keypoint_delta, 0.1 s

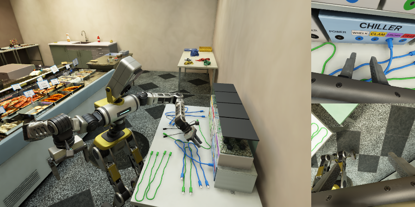R -343 549 527, 0 100 0, -66 0 -75, 110. L 288 806 969, 64 71 -29, -42 0 -91, 32. Base. Camera 911, -1 45 89, 100 2 0

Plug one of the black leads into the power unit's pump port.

R500500500500500500500500500 L503496563487501489496501484 B500500500
